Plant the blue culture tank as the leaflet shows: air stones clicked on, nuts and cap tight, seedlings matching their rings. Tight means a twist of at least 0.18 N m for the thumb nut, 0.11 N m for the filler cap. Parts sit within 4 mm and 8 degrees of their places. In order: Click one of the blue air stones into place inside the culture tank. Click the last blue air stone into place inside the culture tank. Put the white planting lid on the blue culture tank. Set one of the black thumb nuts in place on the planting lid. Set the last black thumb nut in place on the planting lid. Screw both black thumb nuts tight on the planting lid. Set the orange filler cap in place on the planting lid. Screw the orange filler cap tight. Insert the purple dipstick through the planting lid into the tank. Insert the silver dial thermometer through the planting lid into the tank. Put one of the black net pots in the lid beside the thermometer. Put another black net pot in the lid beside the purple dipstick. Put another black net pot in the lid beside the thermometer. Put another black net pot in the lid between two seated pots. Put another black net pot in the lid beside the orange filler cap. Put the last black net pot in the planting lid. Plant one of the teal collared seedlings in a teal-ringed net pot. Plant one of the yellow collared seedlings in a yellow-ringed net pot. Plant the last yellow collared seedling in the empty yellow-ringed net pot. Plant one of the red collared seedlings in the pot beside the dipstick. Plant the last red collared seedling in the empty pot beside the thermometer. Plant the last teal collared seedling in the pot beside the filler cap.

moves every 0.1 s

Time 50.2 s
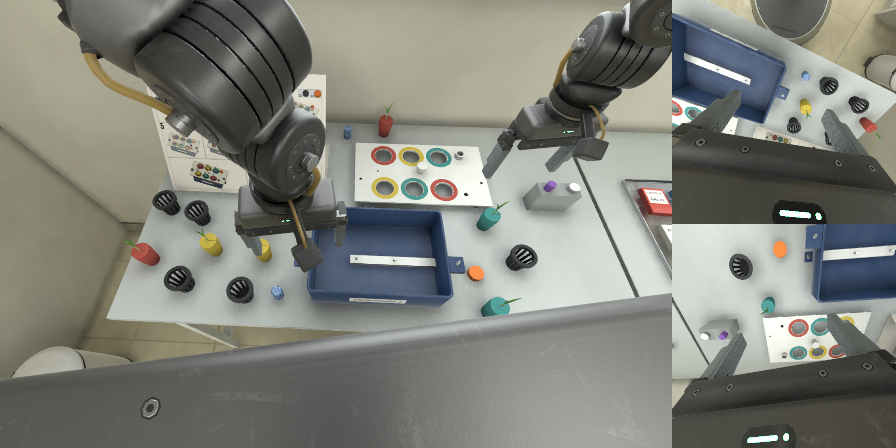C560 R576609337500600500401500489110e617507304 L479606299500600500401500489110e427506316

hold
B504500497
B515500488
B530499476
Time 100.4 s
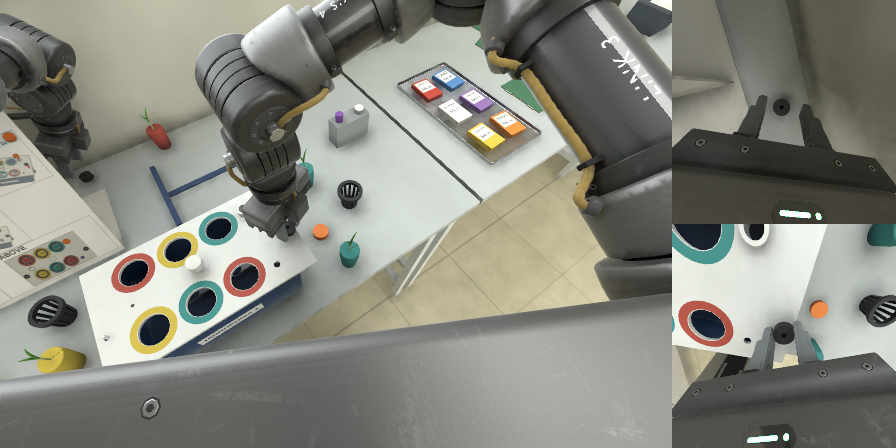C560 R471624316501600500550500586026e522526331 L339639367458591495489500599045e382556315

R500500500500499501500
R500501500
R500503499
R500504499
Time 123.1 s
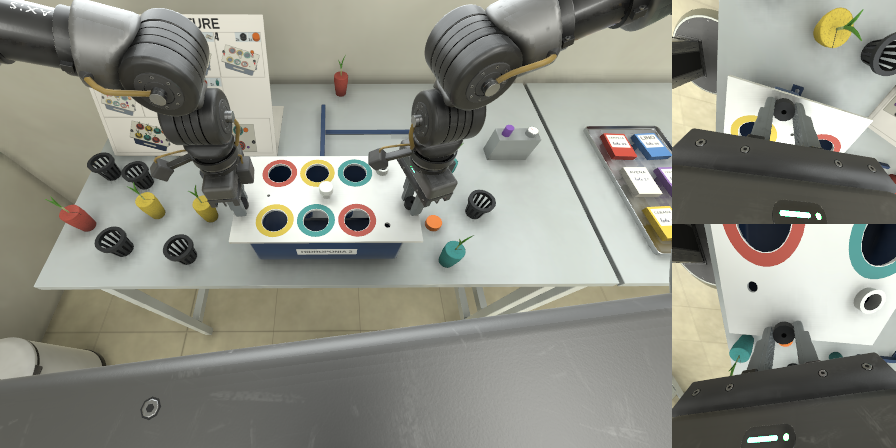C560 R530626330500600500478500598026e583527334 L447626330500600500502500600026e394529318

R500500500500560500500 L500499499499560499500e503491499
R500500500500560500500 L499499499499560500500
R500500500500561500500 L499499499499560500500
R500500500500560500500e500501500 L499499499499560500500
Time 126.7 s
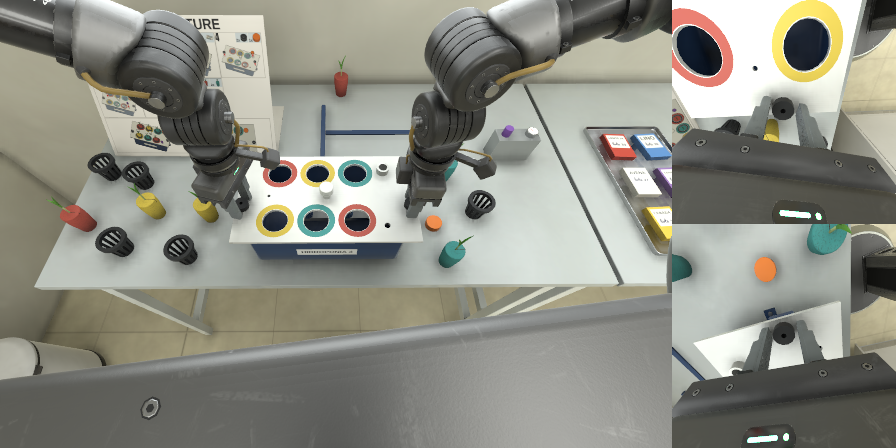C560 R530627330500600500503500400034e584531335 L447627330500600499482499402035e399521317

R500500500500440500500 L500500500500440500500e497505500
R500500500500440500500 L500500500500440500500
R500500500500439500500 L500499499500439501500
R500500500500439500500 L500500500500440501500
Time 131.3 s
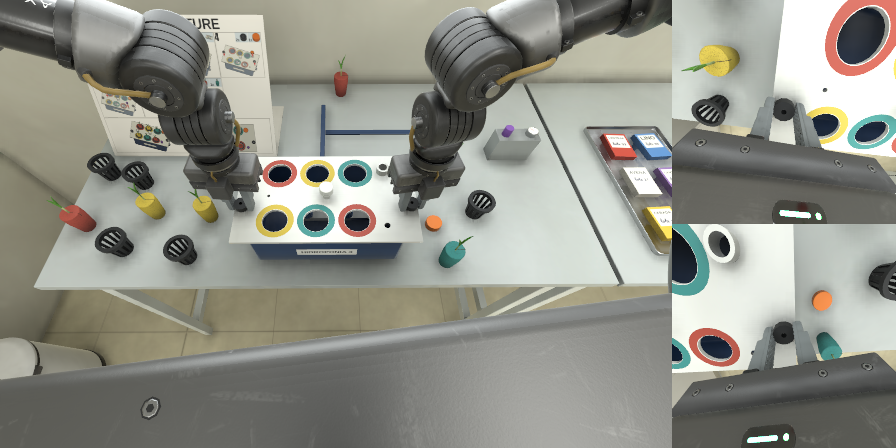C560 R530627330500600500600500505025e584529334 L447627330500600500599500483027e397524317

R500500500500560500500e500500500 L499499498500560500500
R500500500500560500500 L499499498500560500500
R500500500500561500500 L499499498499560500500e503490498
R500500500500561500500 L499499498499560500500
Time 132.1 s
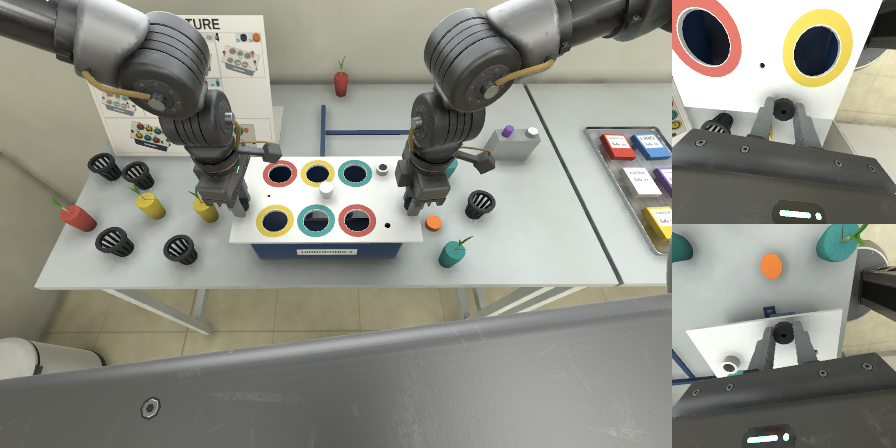C560 R530627330500600500497500400025e584530335 L447627330500600500477500403027e401518317

R501500500500560500500 L498500499500560500500
R500500500500560500500 L498499499500559500500
R500500500500561500500e501500500 L498499499500560500500
R500500500500558500500 L499499499500557500500
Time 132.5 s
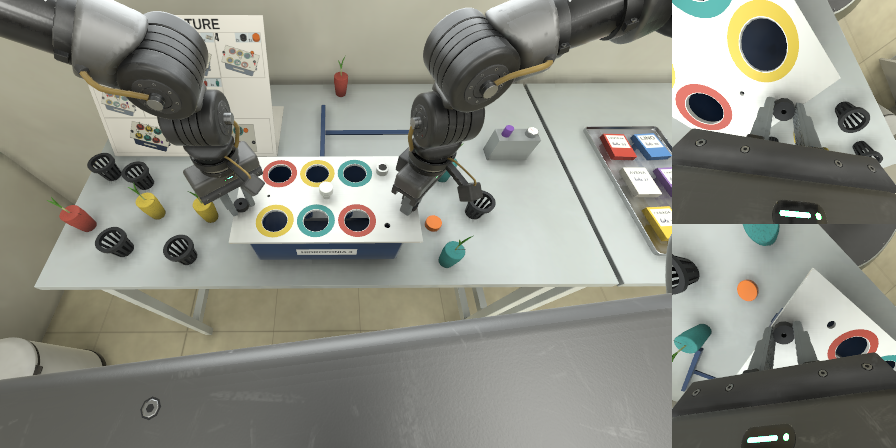C560 R530627330500600500425500433025e584531335 L447627330500600500414500450027e400518317

R500500500500538500500 L499499499500538500500
hold
hold
R500500500500500500500
hold
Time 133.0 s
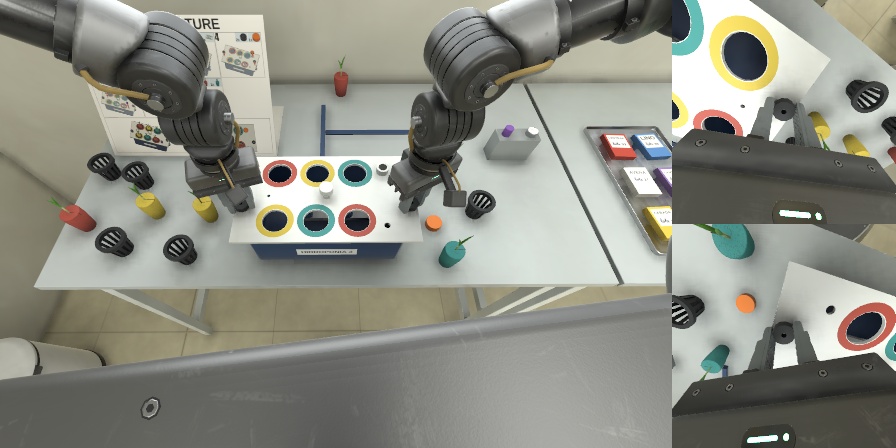C560 R530627330500600500412500453025e584531335 L447627330500600500404500471027e401517317

R500500500500500500510 L499499500500500500510
L499499500500500500508
hold
L500500500500499500500
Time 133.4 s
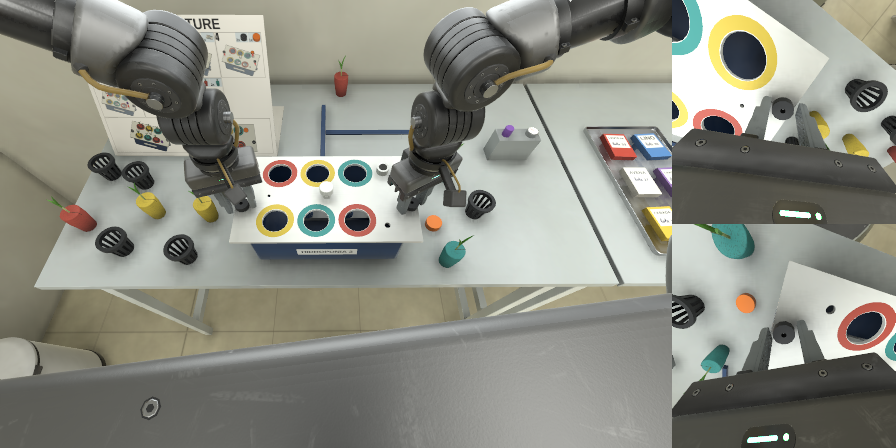C560 R530627330500600500412500453035e584531335 L447627330500600500404500471035e401517317

R500500499500488500500 L500500500500487500500
R500500499500466500500 L500500500500466500500
R500499500500448500500e500497499 L500500499500448501500e497506502
R500499500500441500500 L500500499500441501500
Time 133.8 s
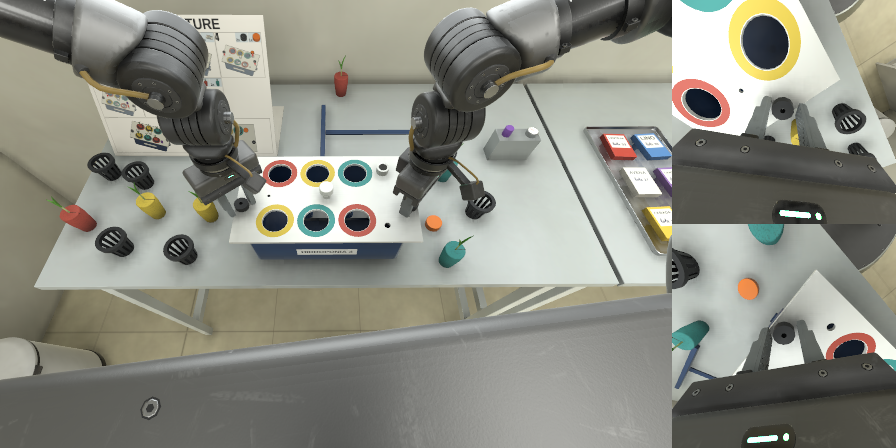C560 R530627330500600500444500417035e584531335 L447627330500600499429499430035e400519317

R500500500500439500500 L500500500500440500500e498506501
R500500499500439500500 L500500500500440500500
R500500500500439500500e498495499 L500500500500440500500
R500499500500439500500 L500500500500440500500
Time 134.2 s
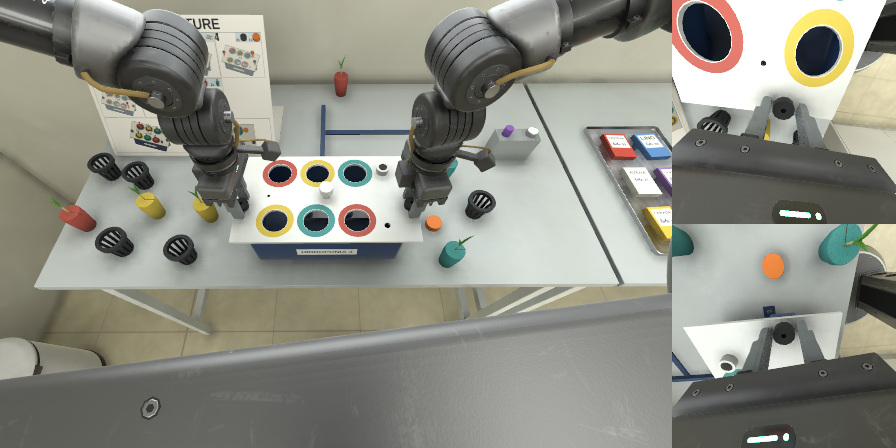C560 R530627330500600500523500403035e584530335 L447626330500600499502499400035e398521317

R500500500500439500500 L500500500501439501500
R500500500500439500500 L500500500500439501500e497504501
R500500500500439500500 L500500499500440501500
R500500500500439500500e498496500 L501500500500440500500
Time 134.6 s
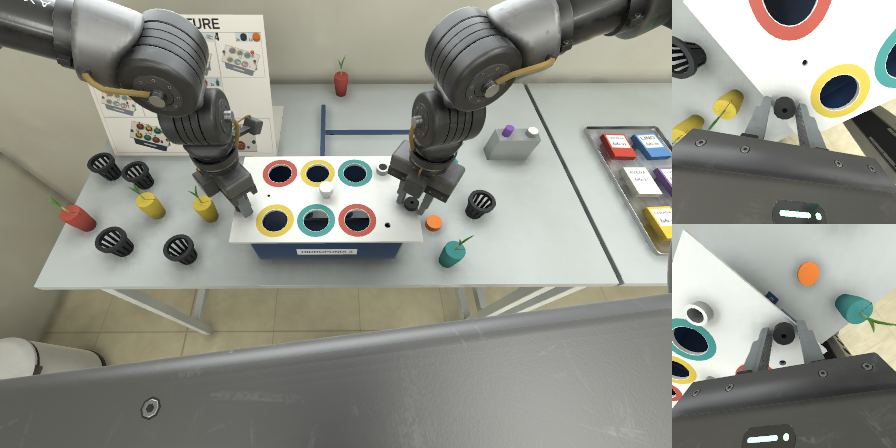C560 R530627330500600500587500451035e584530334 L447626330500600499574500433035e397524317

R500500500500439500500 L501500500501440500500
R500499500500440500500 L499500500501440500500
R500499500500440500500 L499500499500441501500
R500500500500439500500e499497500 L500500500500440501500e498505501
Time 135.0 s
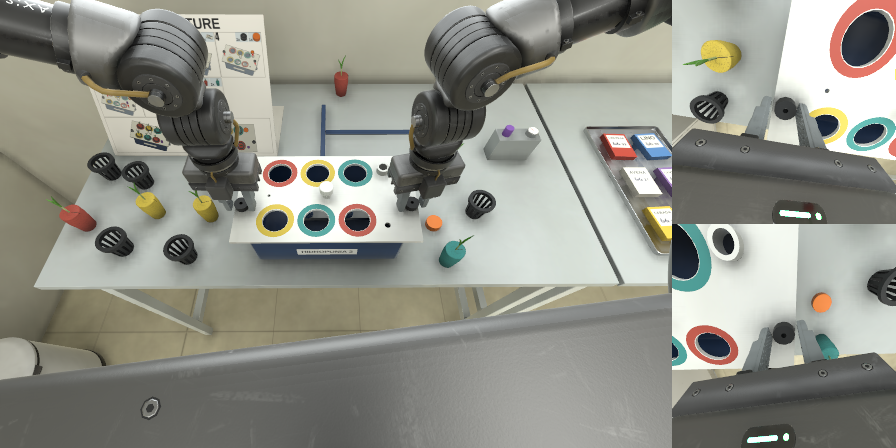C560 R530626330500600500595500530035e584529334 L447626330500600500600500507035e395527318

R500500500500439501500 L501500500500439500500
R500500500500439501500 L501500500500439500500
R500500499500439500500e499497500 L500500499500439500500e497505500
R500500499500439500500 L499500500500440501500
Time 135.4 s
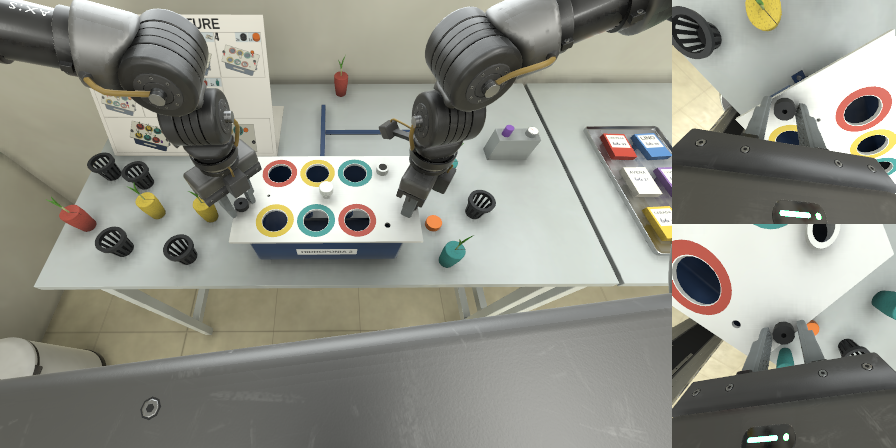C560 R530627330500600500543500590035e583528334 L447627330500600500562500578035e394529318

R500500500500439500500 L500500500500440501500
R500500500500439500500e499497500 L500500500500440500500
R500500500500439500500 L500500500500439500500
R500499500500440500500 L500500500500440500500e498504500
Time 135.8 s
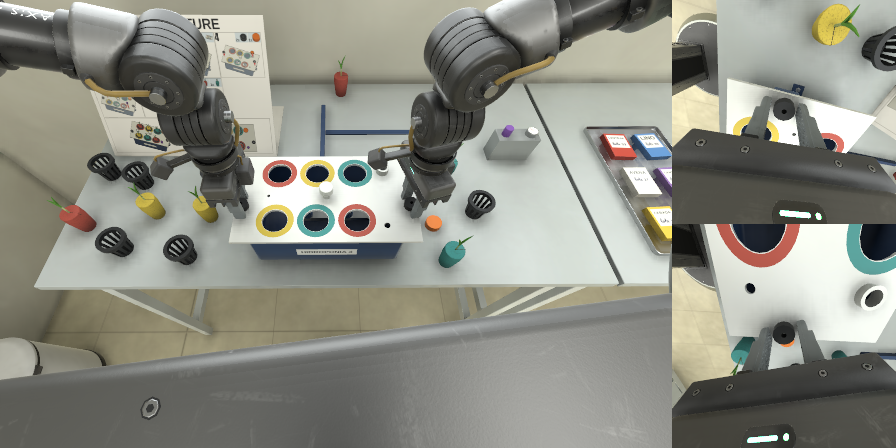C560 R530627330500600500463500593035e582527334 L447627330500600499486501599035e393532318

R500499500500439500500 L499500499500440501500
R500500500500438500500e499496499 L500499500500440501500e502496501
R500500500500438500500 L501500500500439500500e503495500
R500500500500439500500 L501500500500440500500
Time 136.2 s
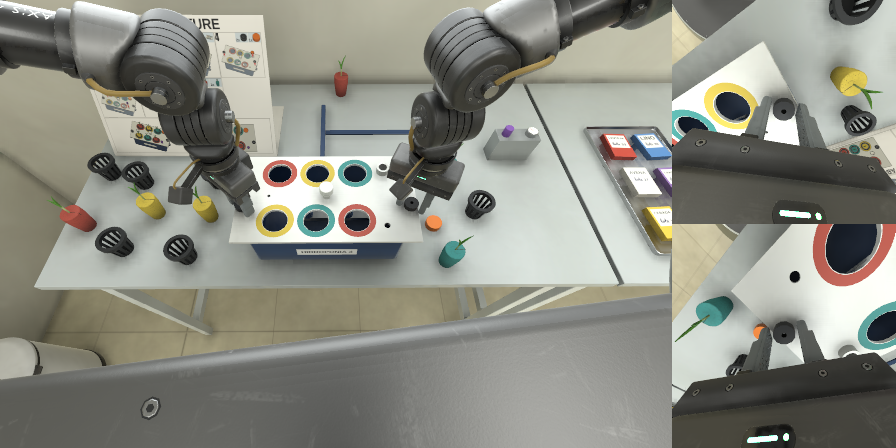C560 R530627330500600500407500536035e582526334 L447627330500600499419500558035e393532318

R500500500500452500465 L500500499500452500466
R500500500500475500500 L499500500500474500500
L499500500500493500500
hold
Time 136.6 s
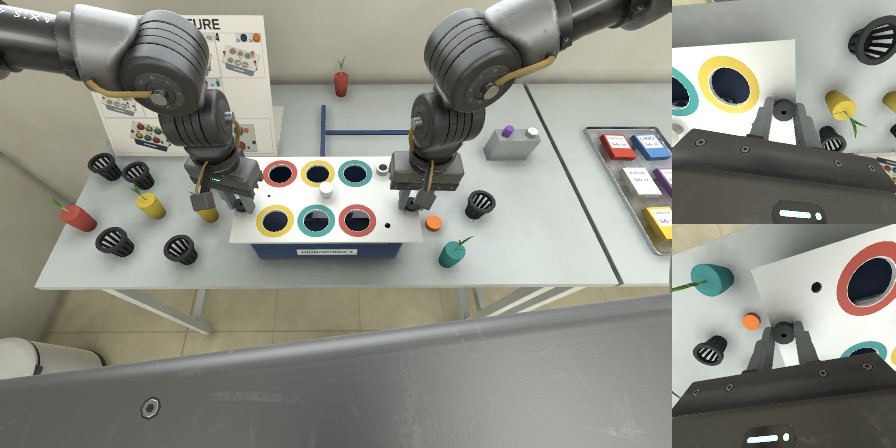C560 R530627330500600500400500504026e582526334 L447627330500600499404501529027e393533318

hold
hold
hold
R500500499500523500500 L499499500500523500500e502494499
R500500499500546500500 L499499500500545500500
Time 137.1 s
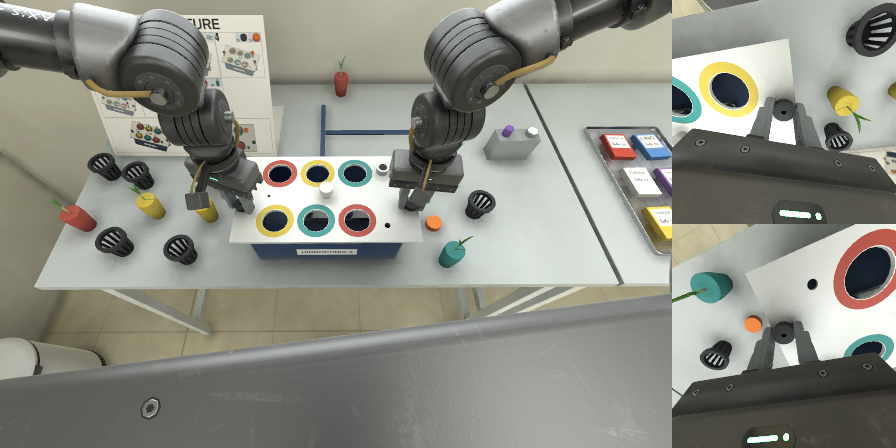C560 R530626330500600500403500522026e582526334 L447627330500600499411501546027e393532318

R500500499500559500500e501500500 L500499500500559500500
R500500500500560500500 L500499500500561500500
R500500500500561500500 L500499500500561500500
R500500500500561500500e501502500 L500499500500560499500e503493500
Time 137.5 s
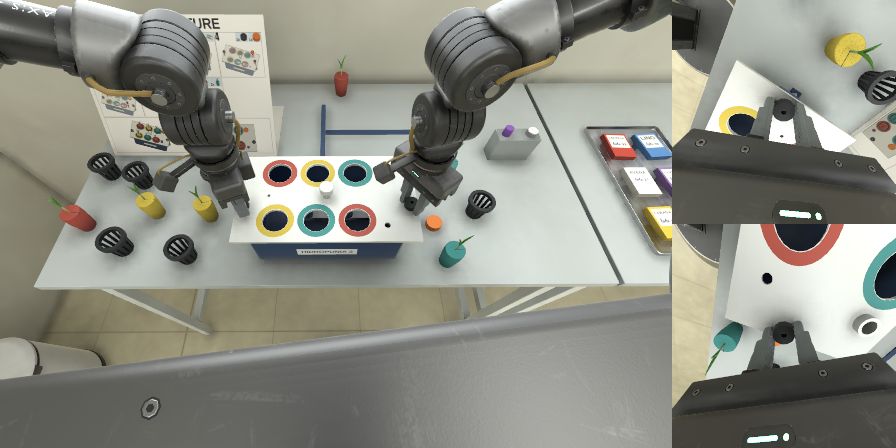C560 R530627330500600500450500586026e583527334 L447627330499600499472500596027e394530318

R500500500500560500500 L500499499500559499500
R500500500500561500500 L500500499500561499500
R500500500500561500500e501501500 L500499499500561500500e504491499
R500500500500561500500 L500499499500560500500
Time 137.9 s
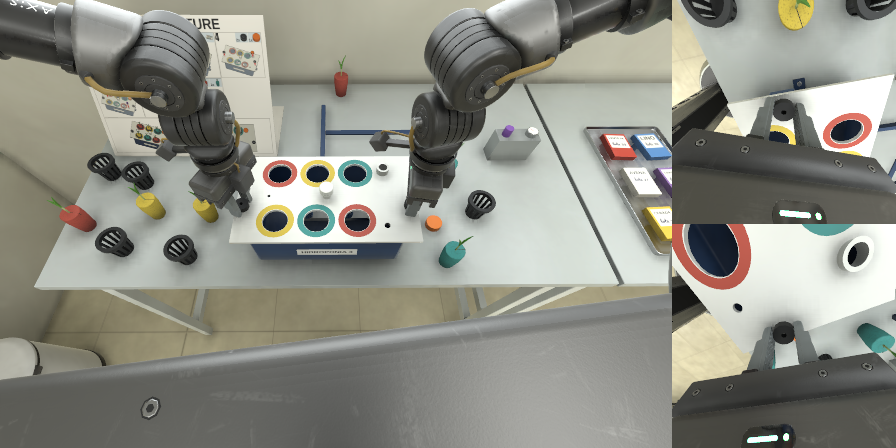C560 R530627330500600500528500596026e583528334 L447627330500600500550500586027e395527318

R500500500500561500500 L500499499500560500500
R500500500500561500500 L500499498499560500500e504492499
R500500500500560500500 L500499498499560500500
R500500500500561500500e500500500 L500499498499561500500
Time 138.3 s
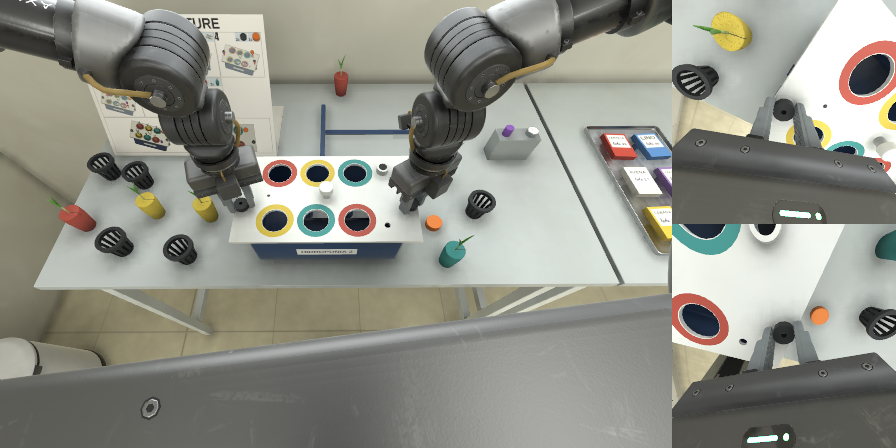C560 R530627330500600500590500545026e583529334 L447627331500600500597500523027e397524318

R500500500500561500500 L500499498499561500500
R500500500500561500500 L499499498499560500500e504491499
R500500500500561500500 L499499498499560500500
R500500500500561500500 L499499498499560500500
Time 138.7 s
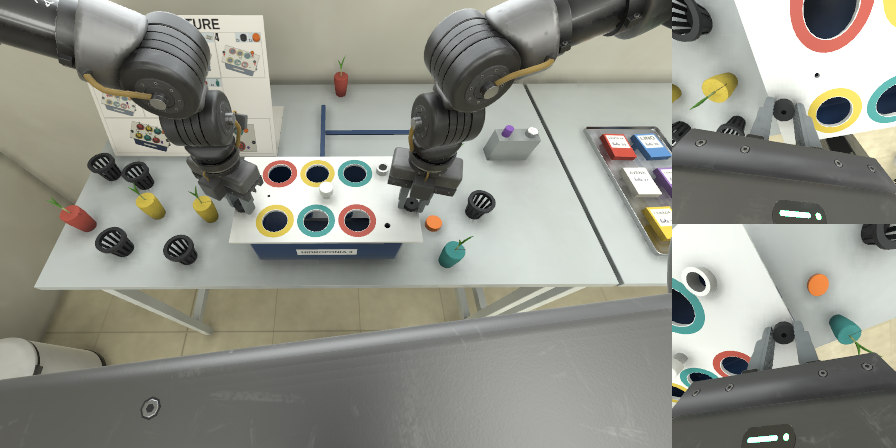C560 R530627330500600500594500465026e583529334 L447627331500600500584500445027e399522317

R500500500500561500500e501501500 L499499498499560500500e504492498
R500500500500561500500 L498499498499560500500
R500500500500560500500 L498499498499560500500
R501500500500561500500 L498499498499560500500
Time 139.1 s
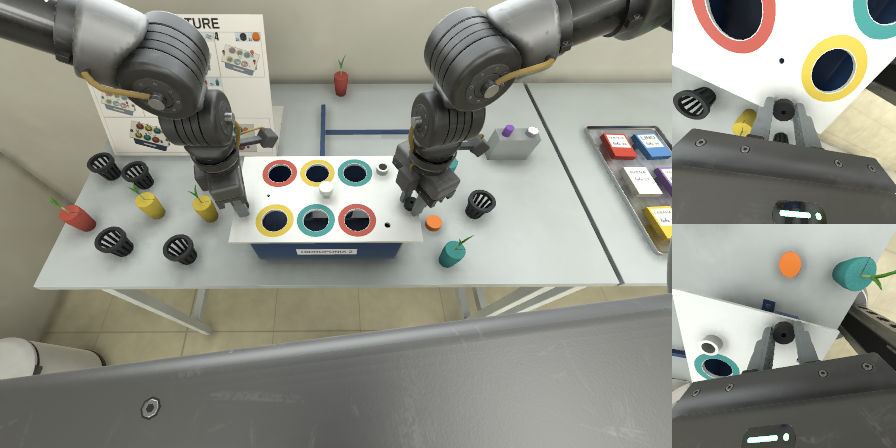C560 R530627330500600500538500407026e584530334 L447627330500600500518500402027e400519317

R501500500500561500500e501500500 L498499499499561500500e499500500
R501500500500560500500 L498499499499560500500
R501500500500561499500 L498499499499560500500
R501500500500561499500 L498499499499560501500
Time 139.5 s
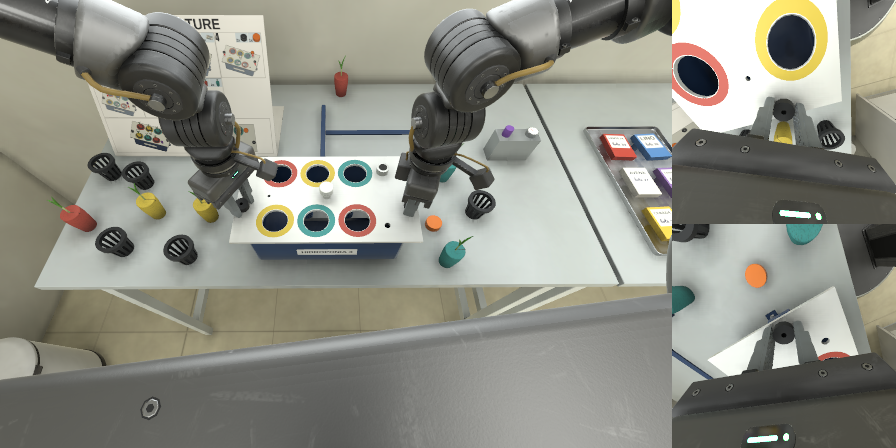C560 R530627330500600500458500409026e584531335 L447627330501600500441500419027e400519317

R501500500500561500500e501502500 L498499499500560501500
R500500500500558500500 L498499500500557500500
R500500500500538500500 L498499500500537500500
L498499500500516501500
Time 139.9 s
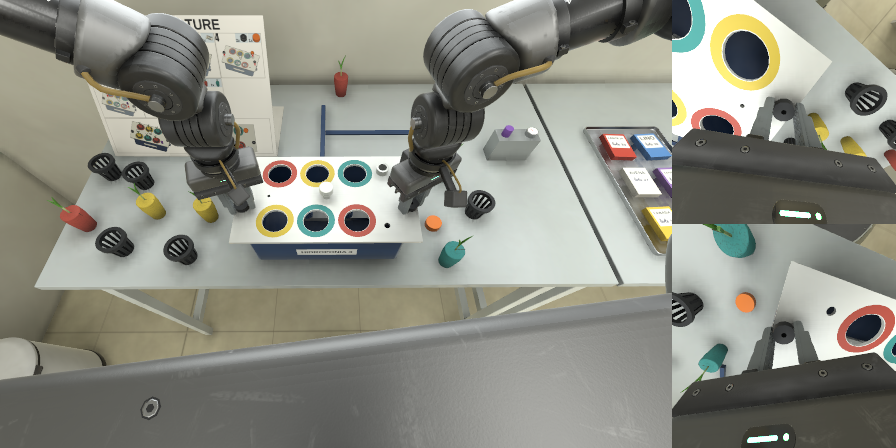C560 R530627330500600500412500452026e584532335 L447627330500600500405500470027e401517317

R500500500500503500500
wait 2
R500500500500500500510 L499499500500499500510
R500500500500500500508 L499499500500499500508
hold
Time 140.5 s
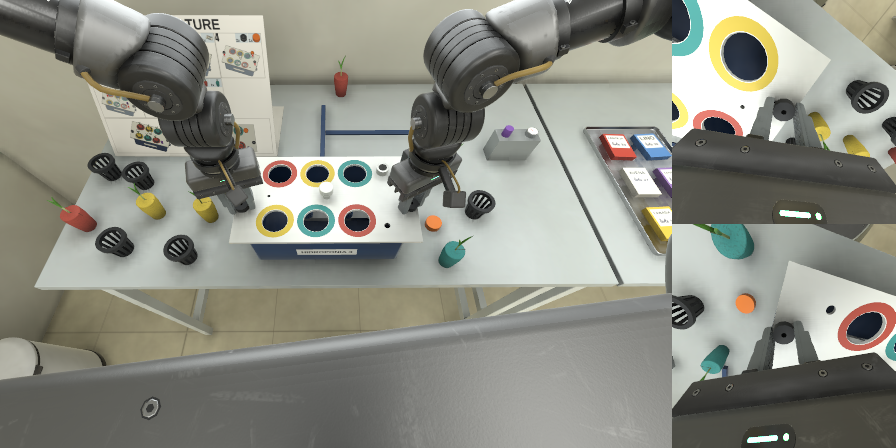C560 R530627330500600500412500453027e584532335 L447627330500600500404500471033e402517317

hold
hold
hold
R500499499500488500500 L500500500500488501500
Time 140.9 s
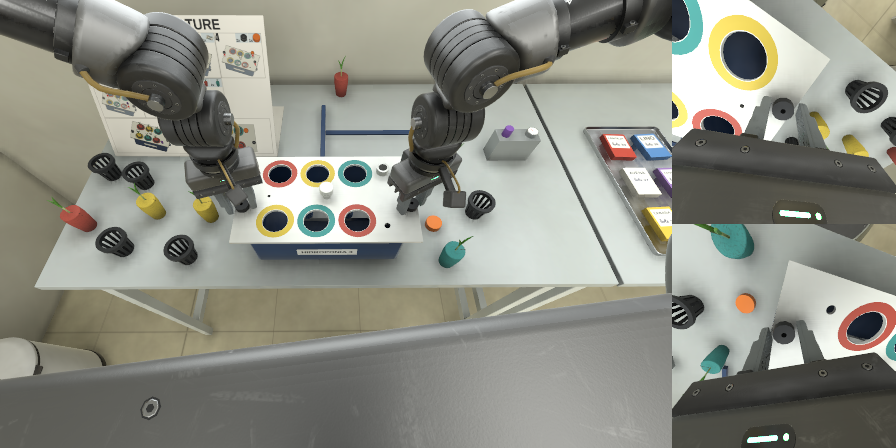C560 R530627330500600500412500453034e585532335 L447627330500600500404500471035e402517317

R500499499500466500500e499496499 L500500500500467501500e500503501
R500500500500448500500 L500500500500449500500
R500500500500441500500 L500500500500441500500
R500500500500440500500 L499500500500440500500e495504500
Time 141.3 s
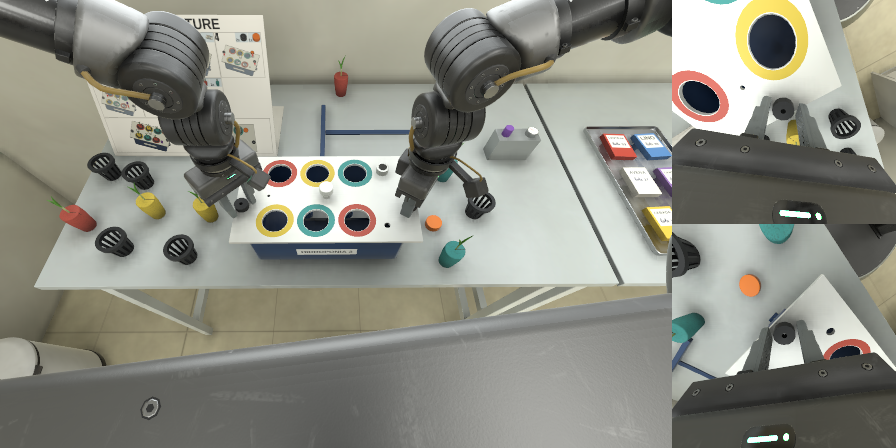C560 R530627330500600500453500412034e584531335 L447627330500600499436499423035e400519317

R500500500500440500500e499497500 L500500500500441500500
R500500500500439500500 L500500499500441500500
R500499500500440500500 L500500499500441501500
R500500500500439500500e497496499 L500500500500440501500
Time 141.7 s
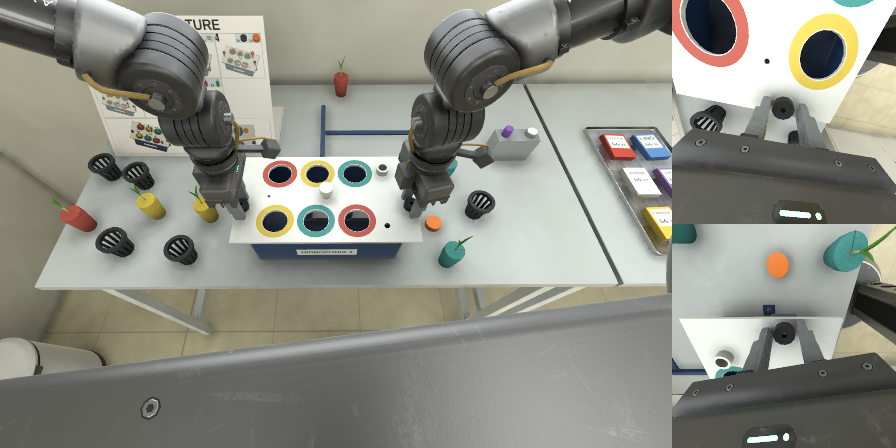C560 R530627330500600500532500405034e584531335 L447627330500600499511499401035e399522317

R500500500500440500500 L500500500501440501500
R500500500500439500500 L500500500501440500500
R500499499500440500500 L500500500500441500500e497506501
R500500499500440500500 L500500500500440500500
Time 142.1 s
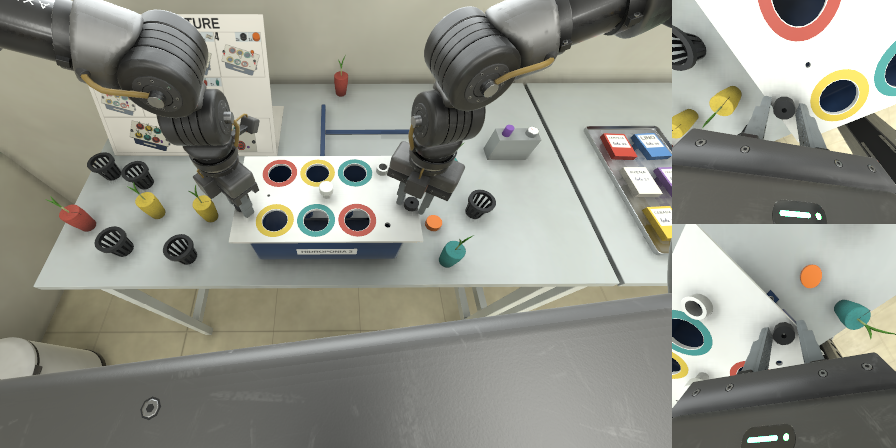C560 R530627330500600500591500458034e584529335 L447627330500600500579500439035e397524318

R500500500500440501500 L500500500500440501500
R500500500500439501500e500497499 L500500499500440501500
R500500500500440500500 L500500500500441500500
R500500500500440500500 L500500500500441500500e497505500
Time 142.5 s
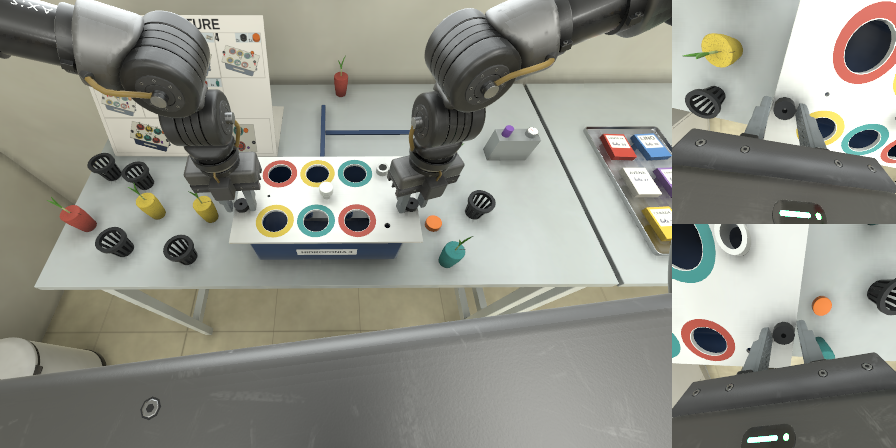C560 R530627330500600500593500537034e583529334 L447627330500600499599500515035e395527318

R500500500500439500500 L499500500500440500500
R500499500500440501500 L500500500500441501500
R500500500500440500500e499496500 L501500499500440501500
R500500500500440500500 L501500500500440501500
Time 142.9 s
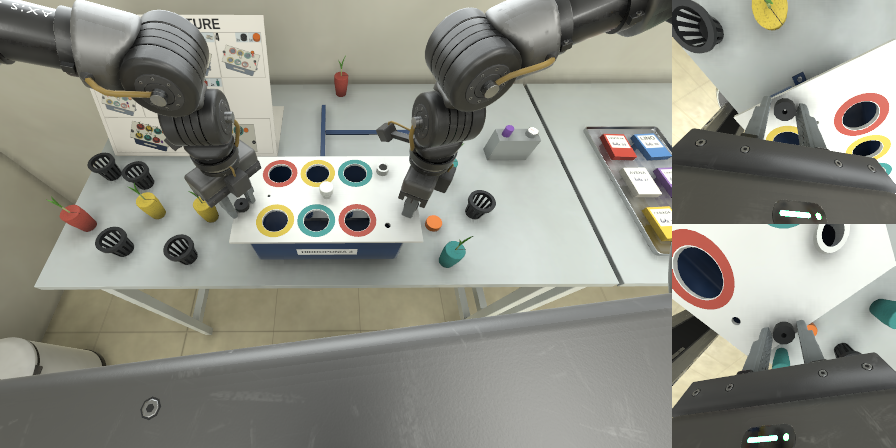C560 R530627330500600500536500593034e583528334 L447627330500600499557501582035e394530318

R500500500500440500500 L500500500500441500500e498504500
R499499500500439501500 L499500500500440500500
R500499500500440501500e500497499 L500499500500440501500
R500500500500453500465 L500500500500453501465
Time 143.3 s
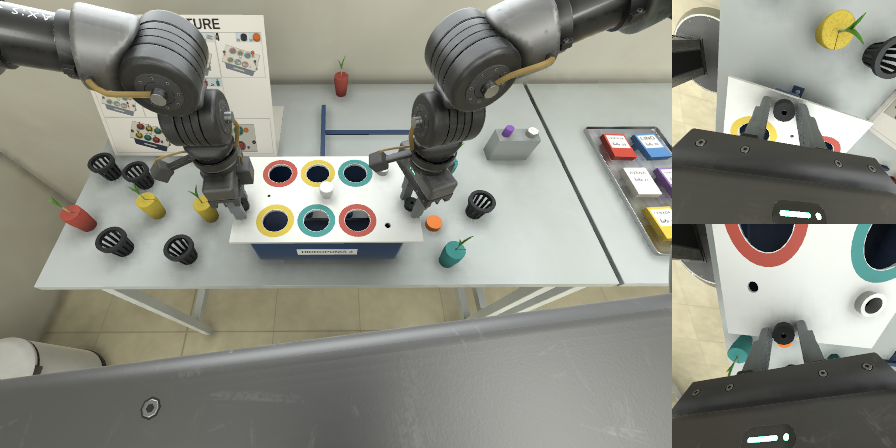C560 R530627330500600500457500590034e583527334 L447627330500600499480501598035e393532318

R501500500500474500500
R500500500500493500500
R500500500
hold
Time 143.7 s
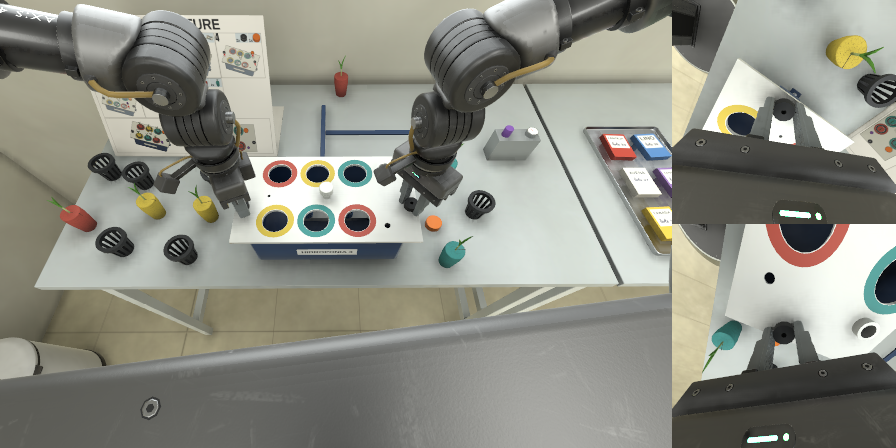C560 R530627330500600500438500578027e583527334 L447627330500600499460501592027e393533319

hold
hold
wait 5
R500500500500522500500 L500500500500522500500
R500500500500544500500 L500500500500544500500
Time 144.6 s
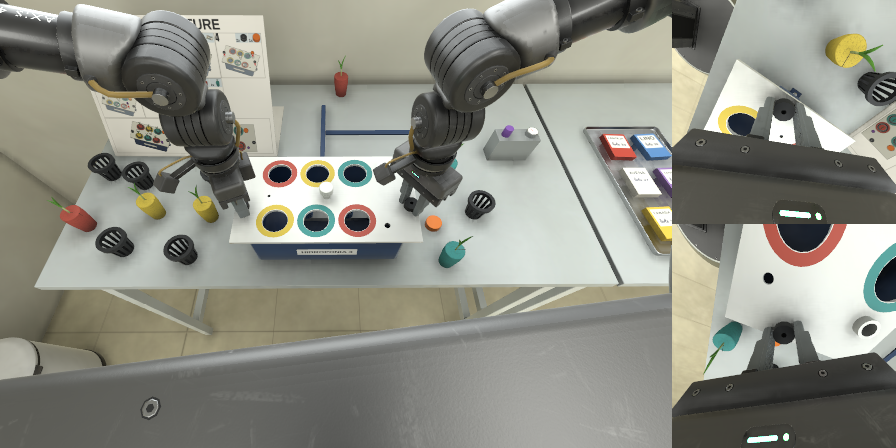C560 R530627330500600500445500583027e583527334 L447627330500600499468501595027e393533319

R500500500500557500500e500500500 L500500499500557499500e501493498
R500500500500558500500 L500500499500557499500
R500500500500558500500 L500500499500558499500
R500500500500559500500 L500500499500559500500e504494500
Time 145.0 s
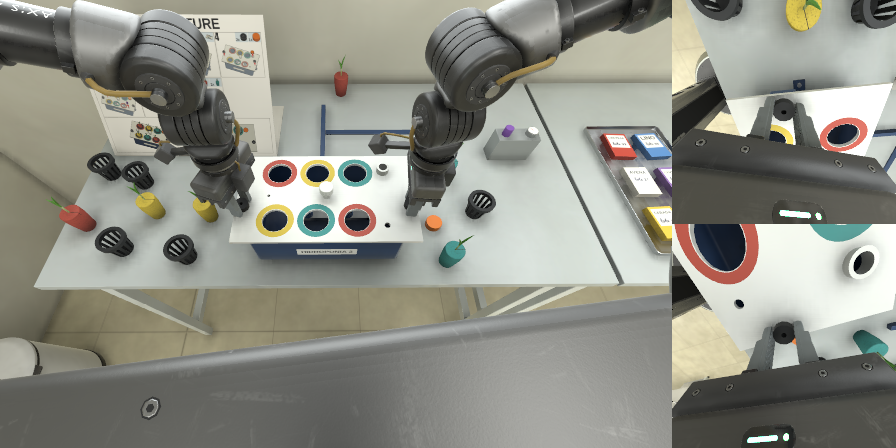C560 R530627330500600500520500598027e583528334 L447627330500600500543500590027e394530318

R500500500500558500500 L500500499500558500500
R500500500500559500500e499500500 L500500499500559500500e504493500
R500500500500559500500 L500500498500559500500
R500500500500558500500 L499500498500558500500e503492499
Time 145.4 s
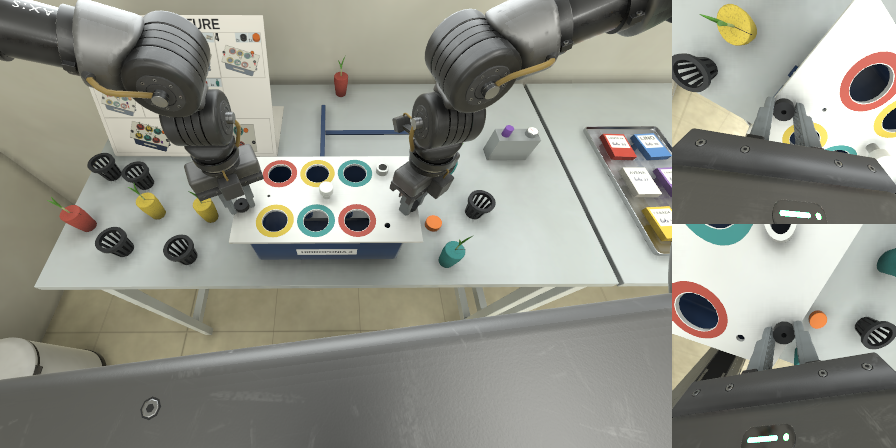C560 R530627330500600500584500555027e583528334 L447627331500600500594500533027e395528318

R500500500500558500500 L499500498499558500500
R500500500500559500500 L499500498499559500500
R500500500499559500500e501501500 L499500498499559500500e504492499
R500500500499558500500 L499500498499558500500
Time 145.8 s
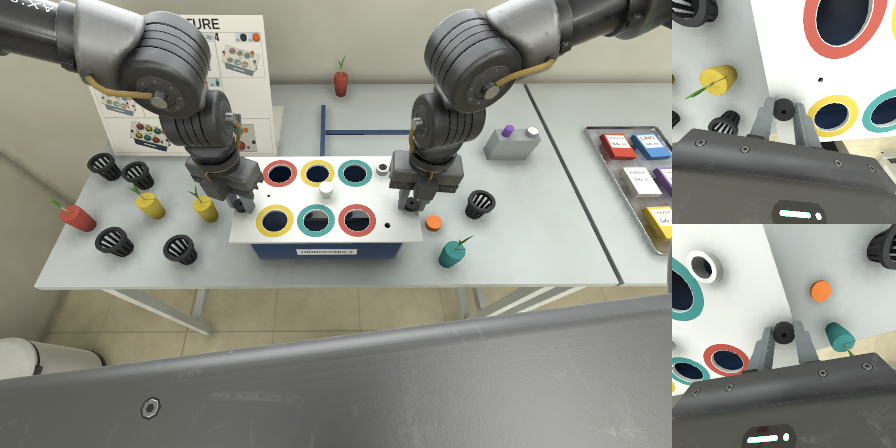C560 R530627330500600500598500480027e584529334 L447627331500600500590500457027e397525318

R500500500500558500500 L499500498499558500500
R500500500500559499500 L498500498499559500500e503493499
R500500500500558499500 L498500498499559500500
R500500500500559500500e500501500 L498500499499559500500
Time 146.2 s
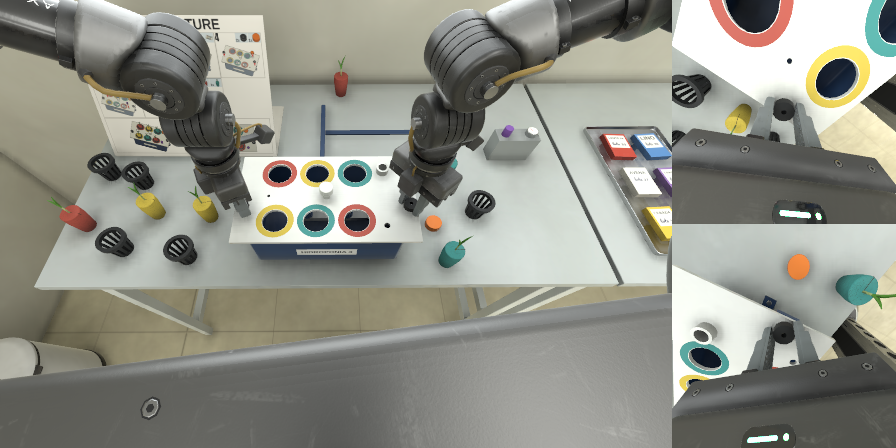C560 R530627330500600500555500417027e584531335 L447627330500600500533500406027e398523318

R500500500500559500500 L498500499499559500500
R500500500500555500500 L498500499499555500500e506492499
R500500500499537500500 L500500499499537500500
L501500499499517500500
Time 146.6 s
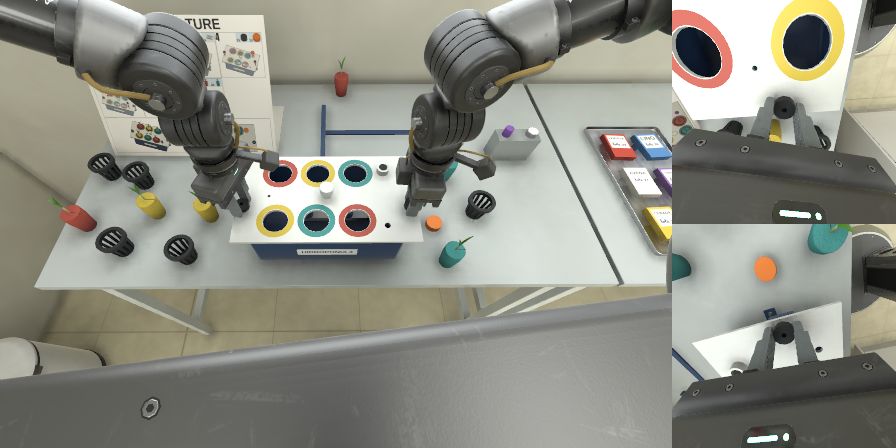C560 R530627330500600500489500401025e584531335 L447627330500600500465500406026e400520317

R500500500500504500500
hold
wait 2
L500500498500513500500
L500500498500524500500
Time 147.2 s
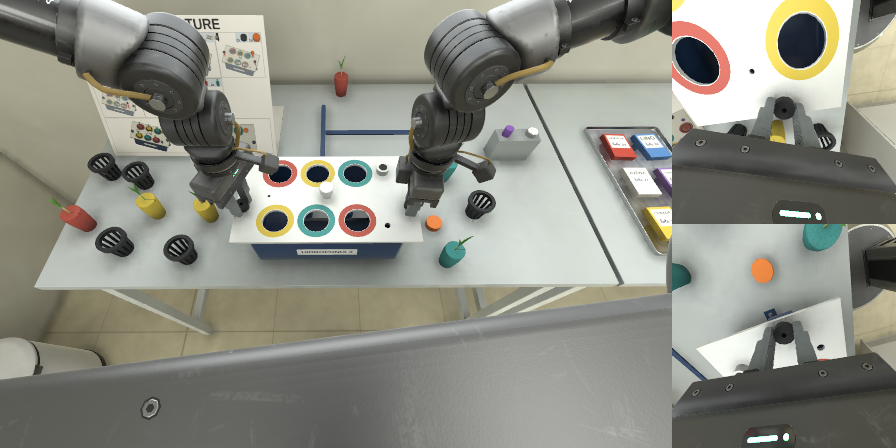C560 R530627330500600500486500401025e584531335 L447627330500600500459500409026e400520317

L500500498500521500500
L501500498499511500500
hold
hold
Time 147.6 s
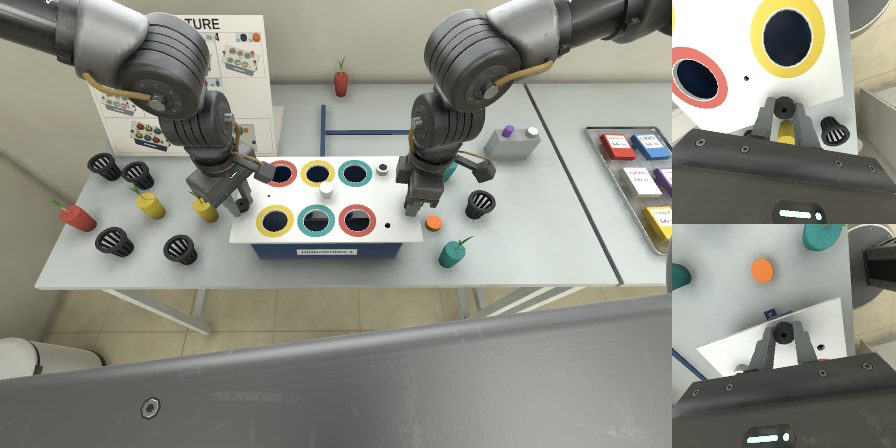C560 R530627330500600500486500401025e584531335 L447627331500600500444500417025e400519317

R500500500500500500513 L500500498499502500513
hold
hold
hold
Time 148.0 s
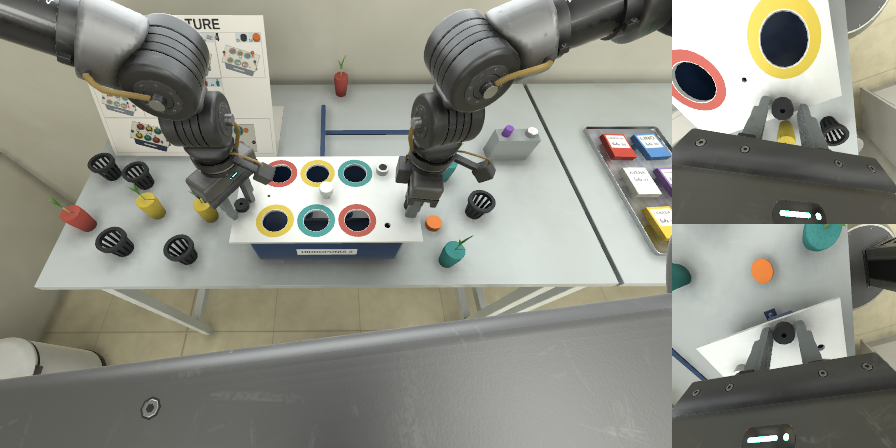C560 R530627330500600500486500401038e584531335 L447627330500600499442499418038e400519317

hold
hold
R500498500 L501498500
R500489499 L501489500
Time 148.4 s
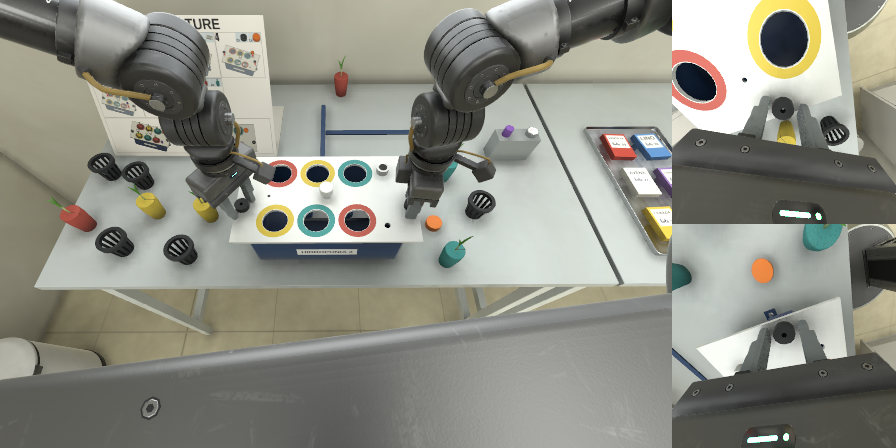C560 R530627330500600500486500401038e584531335 L447627330500600499442499418038e400519317

R503480500 L498478501500497500500
R515477502500498500500 L487467506501485500500
R528484503500495500500 L473464511500472500537
R536502504500493500500e535501486 L459471518500464500500e468484478
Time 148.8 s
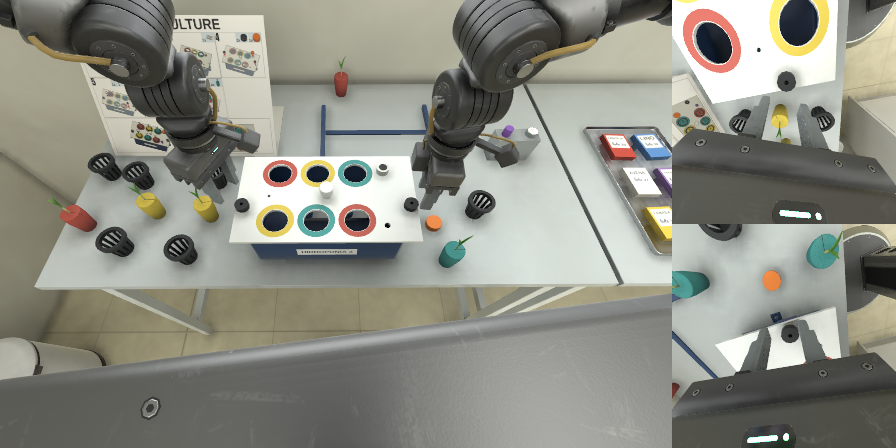C560 R537620331500600500490500400038e591526331 L440615334500600500464500407041e395512313

R537521505500493500515 L451482523500462500500e466494480
R529536505500493500500 L446492525500461500500e462510484
R519543503500493500500 L444497525500461500500e464516487
R509542501500494499500 L443501525500461501500e470516489
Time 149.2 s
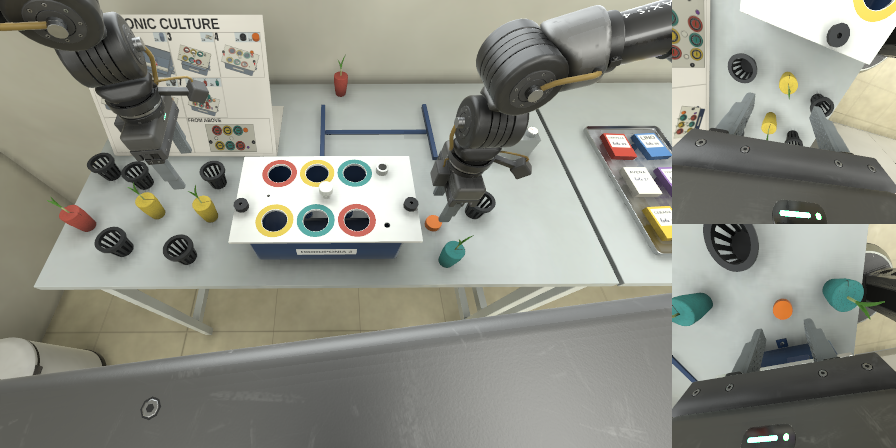C560 R547633332499600500500500400053e601534328 L419611343501600499516499401075e380514305

R504535500500495499500 L442502525500462501500e477514491
R501521500 L444505524500467501500
R501508500 L445507524500474501500e483520496
L446512525501484501500
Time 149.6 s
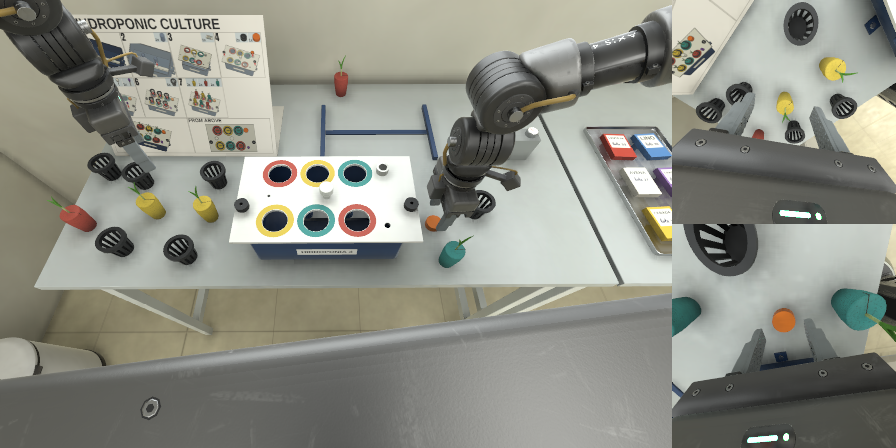C560 R548641333500600500503500400053e600541330 L397613353500600499555499417075e372520303

L447517524
L451526522e496524505
L457533520e499532509
L470539514e499536509
